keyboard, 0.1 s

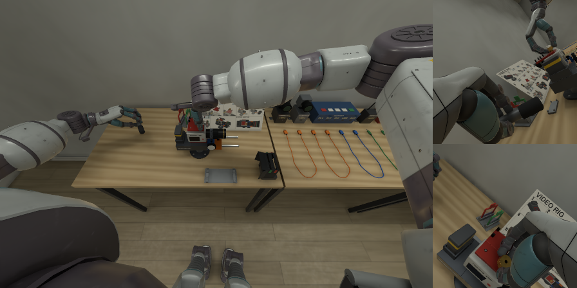R -80 495 473, 0 100 -8, -20 8 98, 19, tips 20 37 153, 34 77 154, 9 78 154. L -430 562 555, 55 77 33, -67 64 -38, 14, tips 22 -40 153, 34 -73 155, 9 -74 154. Base. Head 8 54. Camera 718, 0 81 59, 100 0 0

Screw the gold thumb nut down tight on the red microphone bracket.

R> e12 x15 L> x14 thumb -1 1 0
